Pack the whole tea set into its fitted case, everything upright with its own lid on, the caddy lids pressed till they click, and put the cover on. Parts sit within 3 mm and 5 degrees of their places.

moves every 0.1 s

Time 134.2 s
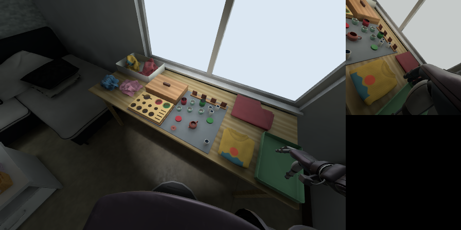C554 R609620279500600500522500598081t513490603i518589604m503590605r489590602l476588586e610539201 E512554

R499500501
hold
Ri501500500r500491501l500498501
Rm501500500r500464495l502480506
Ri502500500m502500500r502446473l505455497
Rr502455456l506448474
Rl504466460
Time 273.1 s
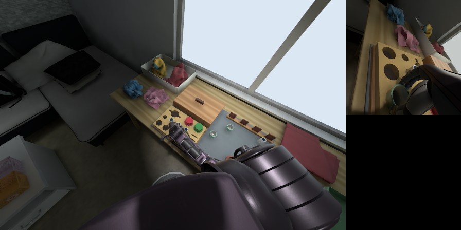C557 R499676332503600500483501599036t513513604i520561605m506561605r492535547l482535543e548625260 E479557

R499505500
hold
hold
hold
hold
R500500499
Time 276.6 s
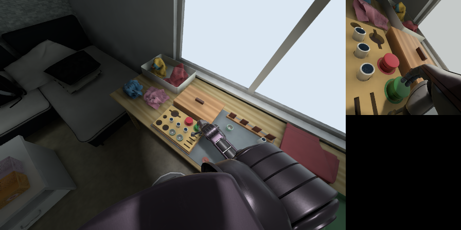C557 R545667330500600500507500600058t513504605i520574605m505575605r491534555l482533549e578614249 E479557

R555504499500508500500
R548511499500507499500
R538519498500506499500
R524521499500504499500
R511519499
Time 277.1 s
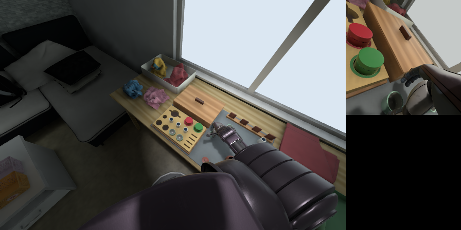C557 R566673329500600499517501599058t513504605i520574605m505575605r491534555l482533549e584609246 E479557

R503513500
hold
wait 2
R499500500
R501501500
R502503501500500501500
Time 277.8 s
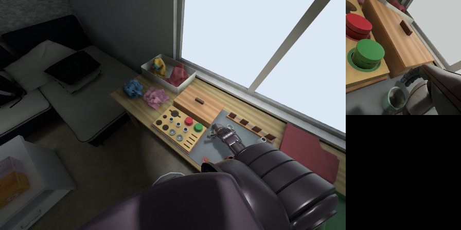C557 R568676329501600500518500598058t513504605i520574605m505575605r491534555l482533549e583610246 E479557

R502505501
R500505500
R499506500
R499506500
R499506500
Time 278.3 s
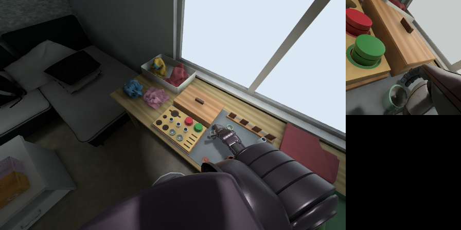C557 R568679329500600500518501598058t513504605i520574605m505575605r491534555l482533549e582610246 E479557

R499506500
R499504500
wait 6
R499499501
hold
hold
hold
Rt500504500i500494500m500495500
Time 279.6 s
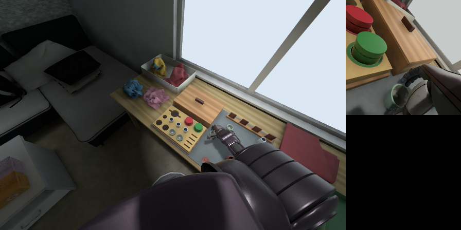C557 R568681329500600500518501598058t513504605i520574605m505575605r491534555l482533549e582611247 E479557

hold
Rt500504500i500494500m500495500
Rt500504500i500495500m500495500
Rt500504500i500495500m500495500
Rt500504500i500495500m500495500
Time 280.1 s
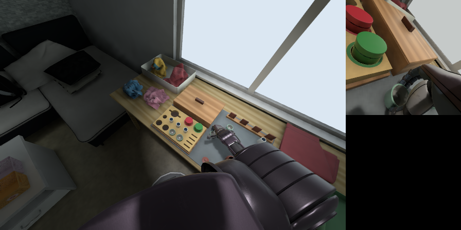C557 R568681329500600500518501598043t513510605i520565605m505566605r491534555l482533549e582611247 E479557

Rt500504500i500495500m500495500
Rt499504500i500496500m500495500
Rt500499500i500501500m500495500
Rt500501500i501500500m500499500
Rt501508499i500497500m500498499r500500499
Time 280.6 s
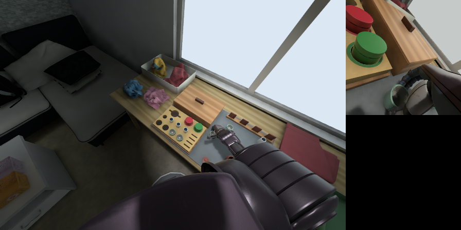C557 R568681329500600500518501598040t513511605i520563605m505562606r491534555l482533549e582611247 E479557

Rt501514498i500494499m500496498r500500497l501500498
R499498500t500510499i499496500m500496499
R499493500501500499500t500510499i499495499m500495499
R498485500r500500498l500500498
R493473501t500512498i499493498m500493498r500500498
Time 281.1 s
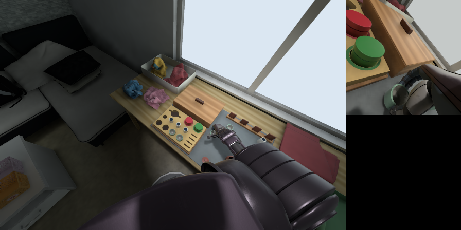C557 R568677329500600500518499598037t513513605i520562605m505562605r492534552l482533547e582610246 E479557

R486463502500498500500i500493499r500500498l500500498
R475460503500497500500t501513498r500500498l500501498
R464463505500495500500t501515497i499493499m500493498r500500498e502499510
R455472506500495500500t501516497i499492499m500492498r500501498l500501498e494506515
R451481507500494500500r500501498
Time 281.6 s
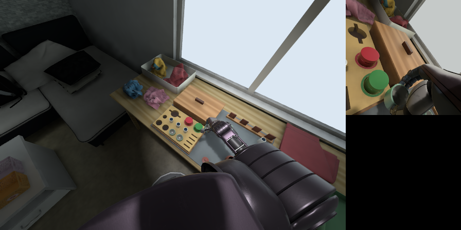C557 R553660332501600501511499599036t513514604i520562605m506562605r492534549l482534544e584609248 E479557

R447492507500494500500l500501498
R444497507500493500500r500501499
R443500508500493500500
R443500508500493500500
R443501508500493500500
